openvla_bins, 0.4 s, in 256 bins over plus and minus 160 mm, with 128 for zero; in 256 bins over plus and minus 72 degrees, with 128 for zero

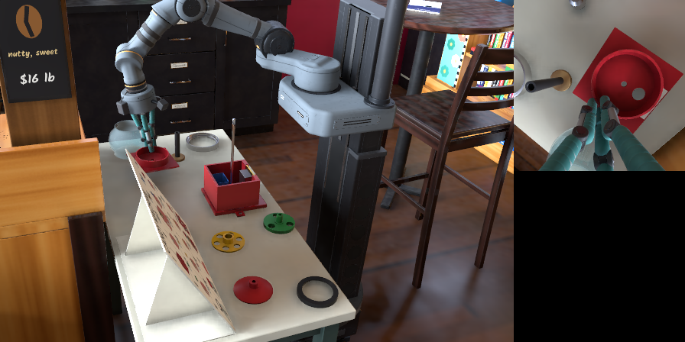R -339 -78 1770, 11 85 52, 24 48 -84, 8. Camera 920, 6 -86 -50

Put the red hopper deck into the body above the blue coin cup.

159 90 79 123 82 107 0
